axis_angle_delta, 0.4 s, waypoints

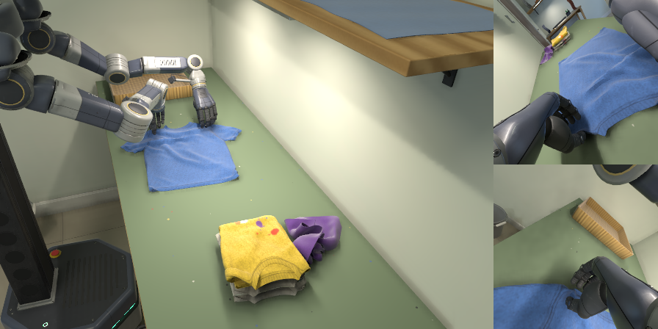R 415 196 802, 0 0 -100, -7 100 0, 24, tips 15 27 125, 21 66 126, 4 66 126, -13 67 121, -28 69 109. L 611 195 802, 1 -5 -100, -12 99 -5, 22, tips 15 -28 124, 21 -65 125, 4 -66 125, -13 -66 122, -28 -68 110. Base. Camera 370 -1225 1563, 24 79 -56, 96 -28 1

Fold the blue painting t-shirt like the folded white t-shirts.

right position: 0.1 0.7 1.6; gripper: 3.6; thumb: 0.0 -0.6 0.0; index: 0.0 0.6 0.0; middle: 0.0 0.6 0.0; ring: 0.0 0.6 0.0; little: 0.0 0.6 0.0
left position: 0.0 0.5 1.6; gripper: 3.4; thumb: 0.0 0.6 0.0; index: 0.0 -0.6 0.0; middle: 0.0 -0.6 0.0; ring: 0.0 -0.6 0.0; little: 0.0 -0.6 0.0
base: 0.0 0.0 0.0
